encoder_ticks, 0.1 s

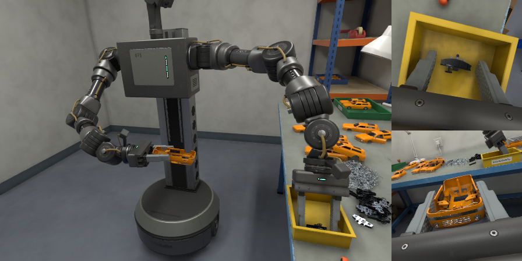R joints 52 1 -71 65 -28 33 -140, 494 220 84, -17 98 4, 99 17 0, 55. L joints 92 56 -125 50 -37 19 -79, 637 657 18, 43 2 -90, 4 -100 0, 56. Torso joints 630. Camera 1103 530 424, -88 -30 -36, -30 95 -5
2634,2063,1240,2790,1730,2420,451,55,3091,2683,630,2620,1633,2259,1146,56,630

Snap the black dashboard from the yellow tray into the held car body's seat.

2634,2062,1241,2790,1730,2421,451,45,3089,2682,630,2617,1633,2261,1146,16,630
